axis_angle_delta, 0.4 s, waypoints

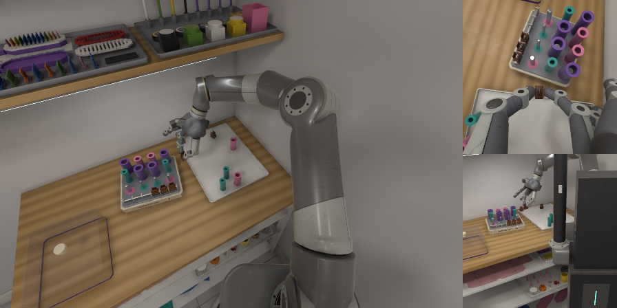R 586 367 134, -26 39 -88, 80 60 3, 14, tips 0 -21 176, 30 119 161, 0 17 179, -30 116 164. Base. Camera 18 159 779, 66 2 -75, 3 -100 0

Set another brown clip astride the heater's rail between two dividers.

position: -3.6 2.2 -0.1; rotation: -0.02 0.02 1.00 34.1; gripper: 1.1; thumb: 0.0 0.1 -0.1; index: 0.0 0.0 0.0; middle: 0.0 -0.2 -0.1; ring: 0.0 0.5 -0.5
base: 0.0 0.0 0.0
